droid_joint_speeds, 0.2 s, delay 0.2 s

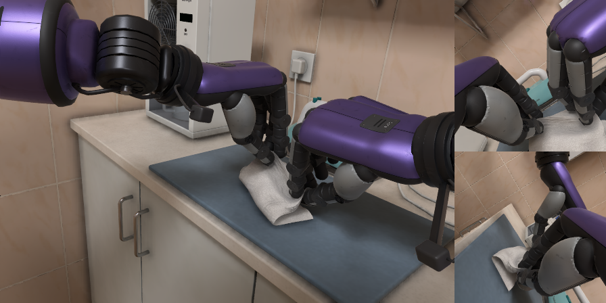R joints -31 119 14 125 133 17 -57, 766 -368 911, 59 12 -80, 48 74 47, 0, tips 27 70 218, 37 94 221, 7 88 220, -22 88 213, -48 92 191. L joints 93 5 -90 85 -149 40 -118, 860 -303 945, 36 -36 -86, -61 61 -51, 0, tips 27 -68 218, 38 -92 221, 7 -92 220, -22 -89 213, -48 -92 192. Torso joints 338. Camera 169 -255 1204, 93 5 -37, 8 -99 7

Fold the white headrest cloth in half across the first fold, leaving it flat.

[0.00, -0.01, 0.01, -0.03, -0.02, -0.04, 0.02, 1.00, 0.000, 0.000, 0.000, 0.000, 0.000, 0.000, 0.000, 0.000, 0.000, 0.000, 0.000, 0.000, 0.000, 0.000, 0.000, -0.07, -0.05, 0.04, -0.05, -0.17, -0.02, 0.05, 1.00, 0.000, 0.000, 0.000, 0.000, 0.000, 0.000, 0.000, 0.000, 0.000, 0.000, 0.000, 0.000, 0.000, 0.000, 0.000, 0.000]
